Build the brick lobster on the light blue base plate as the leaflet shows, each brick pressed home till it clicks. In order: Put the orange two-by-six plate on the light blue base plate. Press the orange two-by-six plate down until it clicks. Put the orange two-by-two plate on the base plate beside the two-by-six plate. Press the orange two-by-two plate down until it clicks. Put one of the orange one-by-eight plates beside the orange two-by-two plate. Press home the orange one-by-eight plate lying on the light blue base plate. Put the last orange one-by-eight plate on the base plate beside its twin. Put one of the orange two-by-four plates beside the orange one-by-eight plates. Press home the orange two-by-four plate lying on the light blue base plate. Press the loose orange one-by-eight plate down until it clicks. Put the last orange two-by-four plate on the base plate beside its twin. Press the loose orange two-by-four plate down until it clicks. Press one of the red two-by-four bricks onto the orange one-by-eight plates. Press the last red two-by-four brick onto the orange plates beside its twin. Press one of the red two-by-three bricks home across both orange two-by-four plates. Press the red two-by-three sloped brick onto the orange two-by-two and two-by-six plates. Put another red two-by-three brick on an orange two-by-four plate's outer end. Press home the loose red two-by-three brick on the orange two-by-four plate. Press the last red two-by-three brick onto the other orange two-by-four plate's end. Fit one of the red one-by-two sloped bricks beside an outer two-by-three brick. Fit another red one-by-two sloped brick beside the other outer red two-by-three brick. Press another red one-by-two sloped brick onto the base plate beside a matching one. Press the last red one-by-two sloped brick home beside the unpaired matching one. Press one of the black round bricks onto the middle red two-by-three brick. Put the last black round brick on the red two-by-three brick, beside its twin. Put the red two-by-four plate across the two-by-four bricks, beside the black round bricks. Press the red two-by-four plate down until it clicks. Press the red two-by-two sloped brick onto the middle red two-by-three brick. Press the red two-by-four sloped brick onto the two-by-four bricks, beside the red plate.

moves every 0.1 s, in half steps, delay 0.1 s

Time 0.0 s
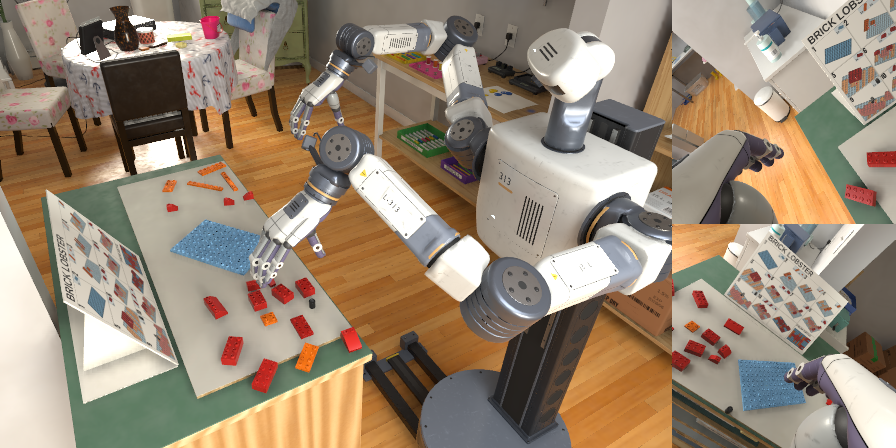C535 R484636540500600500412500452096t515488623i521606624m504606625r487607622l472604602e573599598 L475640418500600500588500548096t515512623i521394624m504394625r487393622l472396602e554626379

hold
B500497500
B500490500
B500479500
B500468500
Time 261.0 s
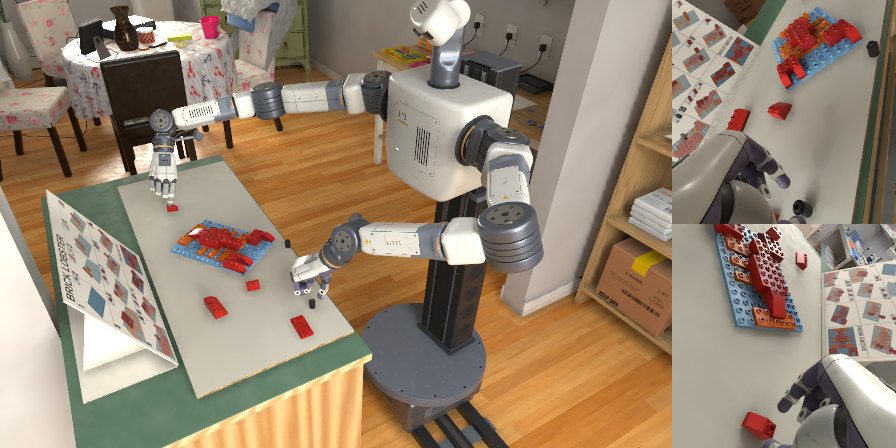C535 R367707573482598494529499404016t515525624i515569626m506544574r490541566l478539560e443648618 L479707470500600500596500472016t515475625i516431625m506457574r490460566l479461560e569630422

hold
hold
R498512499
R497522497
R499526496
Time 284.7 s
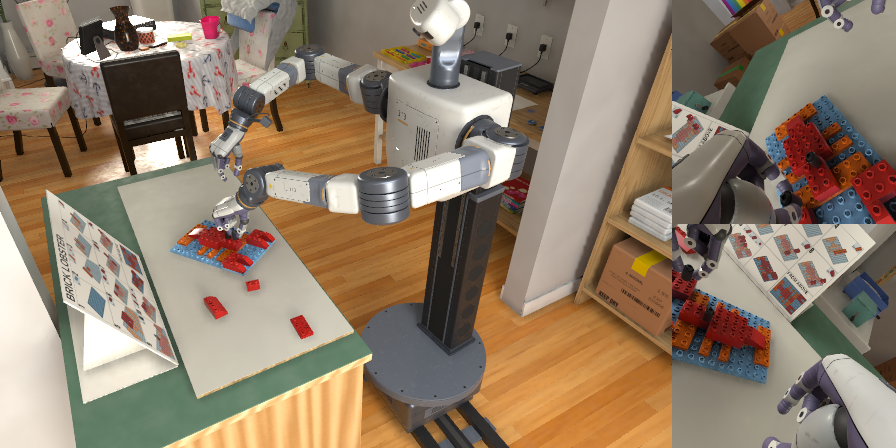C535 R415688576499600500428500430014t515527624i515567625m506544574r490540566l479539559e473635666 L426696517495600502591505460002t515464624i515439625m507455563r490457556l478459551e518631457

L457510534e473536547
L476514519e484536527
hold
hold
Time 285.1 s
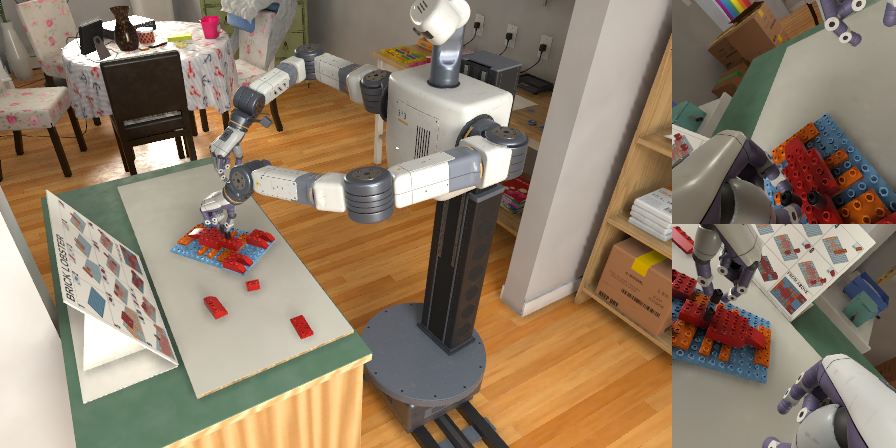C535 R415689576499600500428500430014t515527624i515567625m506544574r490540566l479539559e473635666 L418698524494600502591506458002t515464624i515439625m507455563r490457556l478459551e511637467

L499498498
hold
hold
hold
hold
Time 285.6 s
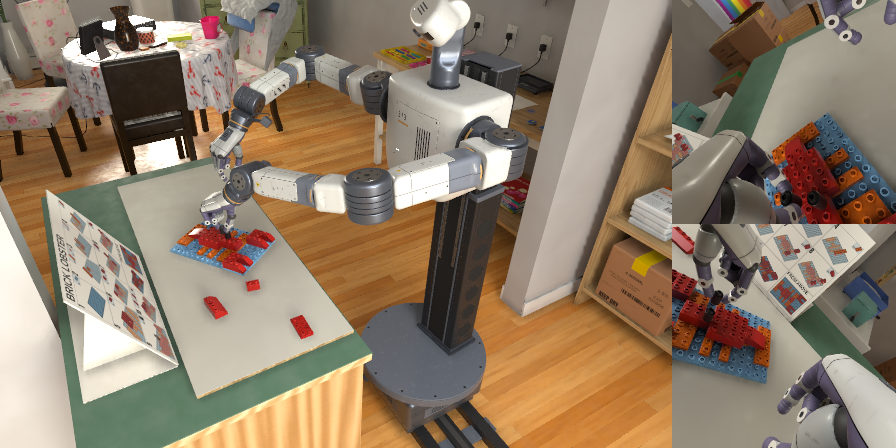C535 R415689576499600500428500430014t515527624i515567625m506544574r490540566l479539559e473635666 L418698524494600502591507458002t515464624i515439625m507455563r490457556l478459551e511638468

L499500498
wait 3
L502506499
L502510499e503516497
L502512499e505524497
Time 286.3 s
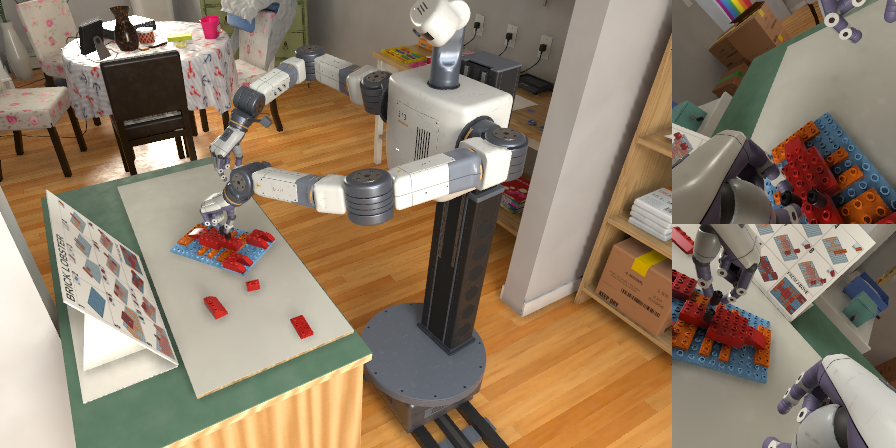C535 R415689576499600500428500430014t515527624i515567625m506544574r490540566l479539559e473635666 L418699523494600502591507458002t515464624i515439625m507455563r490457556l478459551e511639467

L500514500e501522502
L500516500e501518502
L501516502499500502500e504522499
L501510502e502520499
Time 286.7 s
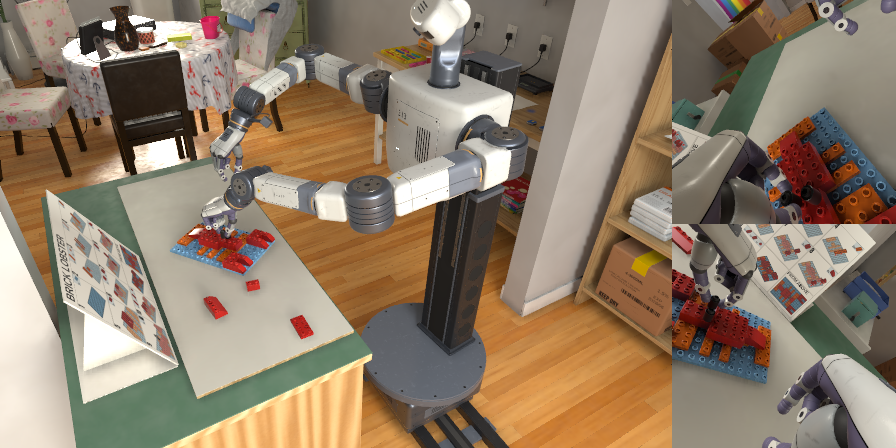C535 R415689576500600500428500430014t515527624i515567625m506544574r490540566l479539559e473635666 L418702523493600502591507458002t515464624i515439625m507455563r490457556l478459551e512643467

L501504502500500500500e501514502
L502504501e499510502
L501504502
L500506500
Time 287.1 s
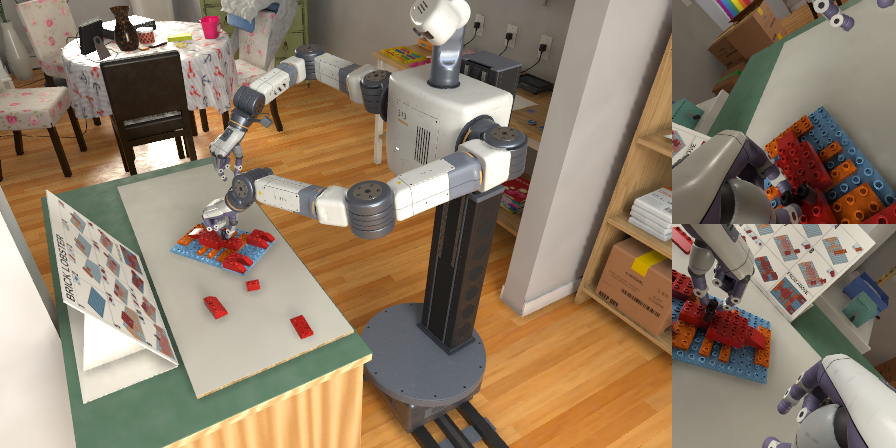C535 R415689576499600500428500430014t515527624i515567625m506544574r490540566l479539559e473635666 L419703524493600502591507458002t515464624i515439625m507455563r490457556l478459551e512646467

L500506500
hold
hold
hold
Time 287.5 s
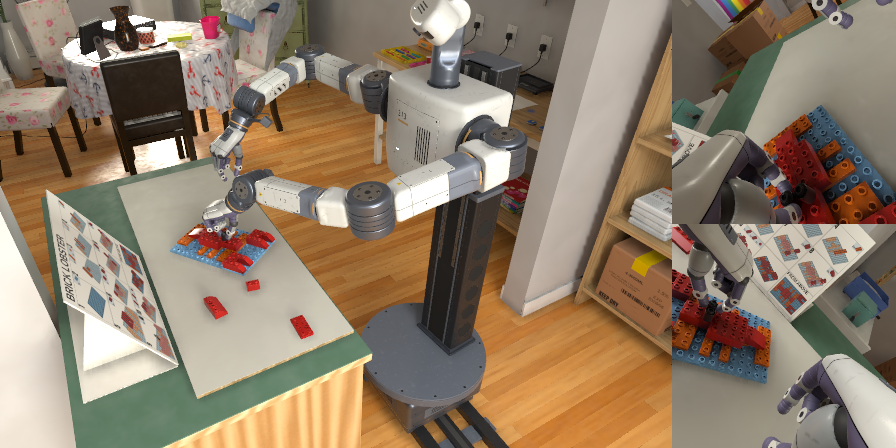C535 R415689576499600500428500430014t515527624i515567625m506544574r490540566l479539559e473635666 L419704524493600502591507458002t515464624i515439625m507455563r490457556l478459551e512647468

hold
L500504500
L500508500
L500510500
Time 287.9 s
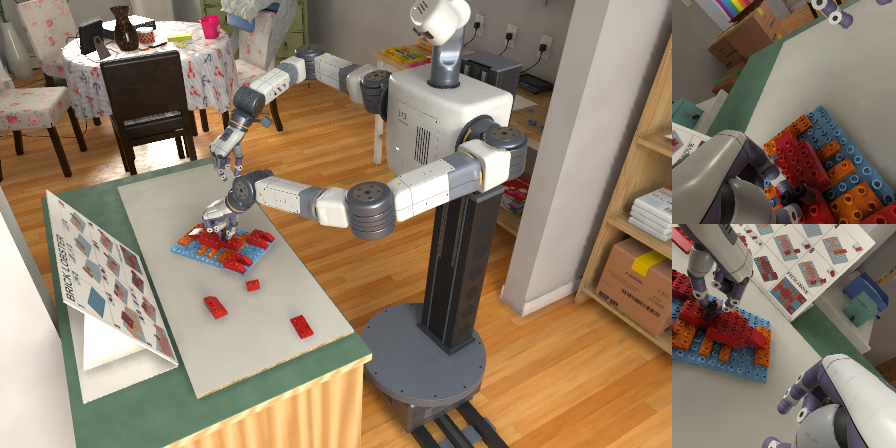C535 R415689576499600500428500430014t515527624i515567625m506544574r490540566l479539559e473635666 L418704524493600502591507458002t515464624i515439625m507455563r490457556l478459551e512647468

L499512498
hold
hold
L500508500
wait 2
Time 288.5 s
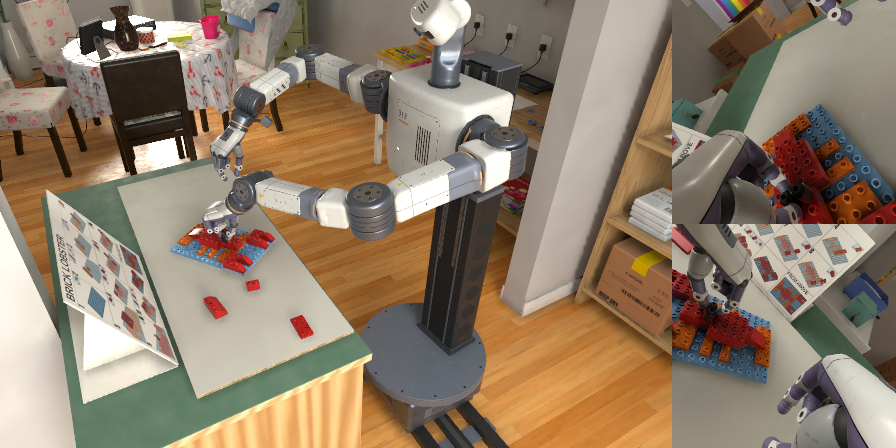C535 R416688576499600500428499430014t515527624i515567625m506544574r490540566l479539559e473635666 L418705524493600502591508458002t515464624i515439625m507455563r490457556l478459551e512648468

Rt500499501i500502501
Rt499491502i499511502
Rt499478502i499524502
Rt500468499i500529499
Rt501471497i501525496
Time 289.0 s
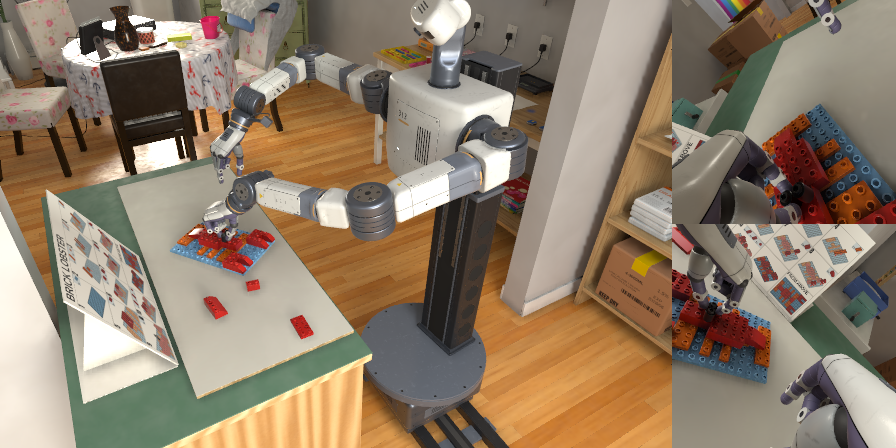C535 R416688576499600500428499430039t514511627i514586628m506544574r490540566l479539559e473635666 L419705524493600502591507458002t515464624i515439625m507455563r490457556l478459551e512648468

Ri501514496
hold
hold
hold
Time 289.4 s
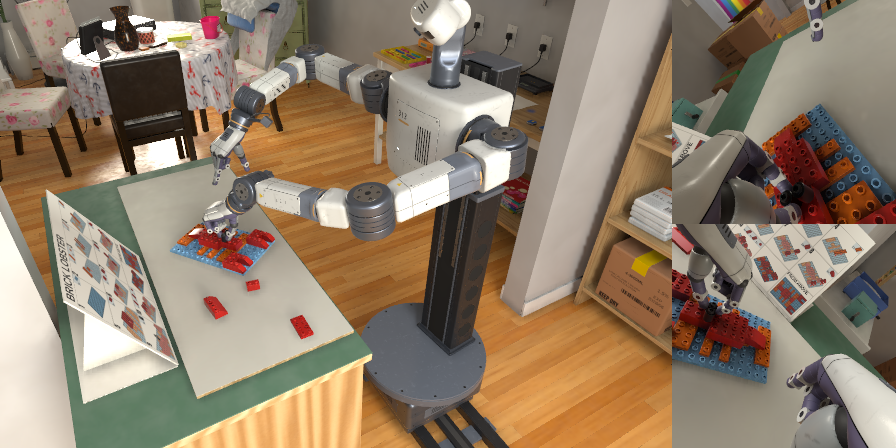C535 R416688576499600500428499430070t515488623i515601625m506544574r490540566l479539559e473635666 L419705524493600502591507458002t515464624i515439625m507455563r490457556l478459551e512648468

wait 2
Rt500511501i500494500 L498504501t501490497i501510497
Rt500516500i500489500 L496502501t500497499i500503499
Rt500514498i500489499 L496500501t500501500i500499500
Rt500511493i500489490 L496496501t500503500i500496500
Rt500512485i500488482 L498478501t500504500i500495500
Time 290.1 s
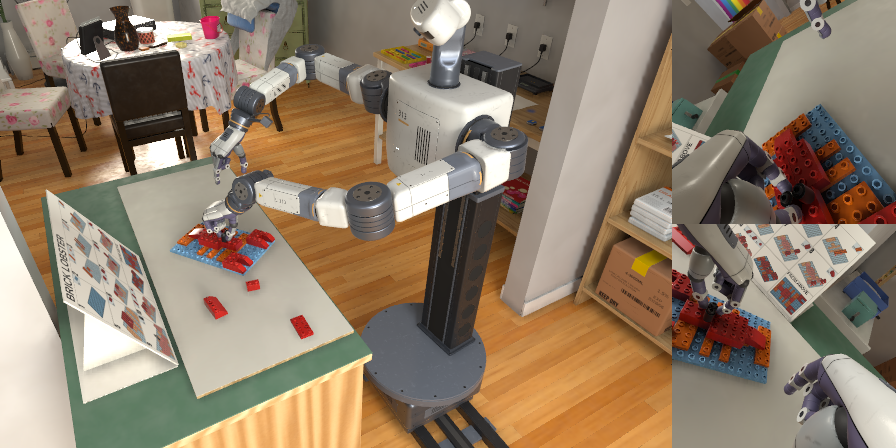C535 R415689576499600500428500430049t516503623i515591625m506544574r490540566l479539559e473635666 L418705524493600502591507458004t515466624i515438625m507455563r490457556l478459551e512648468

R501502498t500510486i501490485 L505460497i500497500
R508508485500502500500t500504496i500501500 L536450474500498500500i499500500
R518516466500504500500t500507495i501495497m500500498r500500499l500500499 L570454446499496498500t500503500i500501500m500501505r500502503l501502502
R532518433502506499500t500502497i500497497m500499500r500500501l500499500 L592464428499496498500m500502507r500502506l501502505e568470399
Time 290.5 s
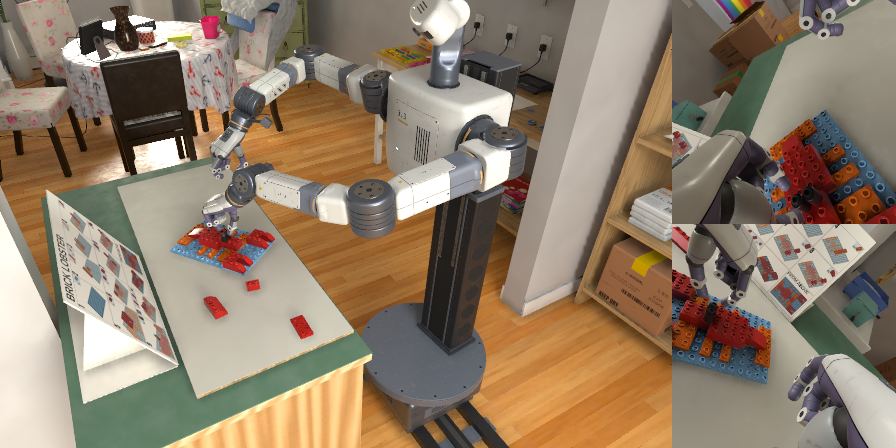C535 R416689575500600500428499431031t516515609i516579610m506544574r490540566l479539559e472635665 L421698522493600502591507459009t515469624i515434625m507455563r490457556l478459551e514644464

R543516408502506499500 L600476424t500503500i500499500m500501507r500502506l501502505e577472403
R550516393500508500500m500500501r500500501l500500501e433522429 L603484422499496496500m500500503r500500502e585476409
R553516390500510500500e430522415 L605488422m499500502r500500502l500500502e592484417
R555510390500510500500 L603490422501496496500m499500502r500500502l500500502e601488423
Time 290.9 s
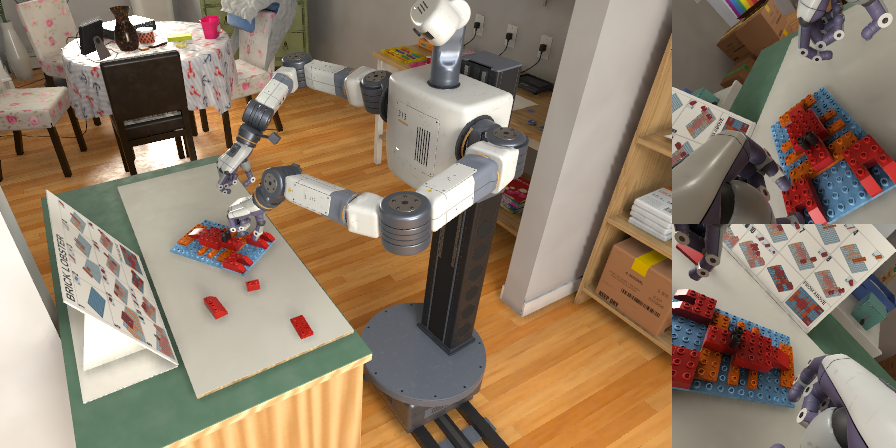C535 R424693557500600500425500434027t516518607i516575607m506543574r490540567l479539559e461639655 L441692506494600501592506462012t514472624i515434625m507457570r490460562l479461556e530639443

R557512387500508500500 L605490420501496496500
R554510386500508500500 L605492420501496496500m500500502r500500502l500500502
R555512388500508500500 L605494422499496496500r500500502
R555512390500508500500e464524365 L606496424499496496500m500499502e623490459
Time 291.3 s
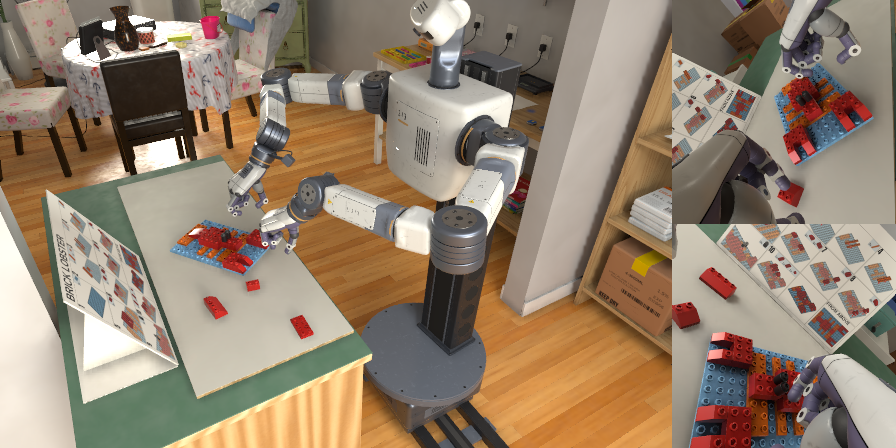C535 R436695533500600500420500439027t516518606i516576607m506544574r490540567l479539560e447645632 L463690489495600501593505465012t514473624i515433625m506457572r490460564l478461558e552637428

R555512390500508500500e475520362 L605496422499496496500e628488468
R553510390500510500500e488520362 L603498422e631492479
R555514388500510500500e499522359 L605498422501496496500e638496490
R555514390500508500500e512520366 L603496422501496496500e637496502
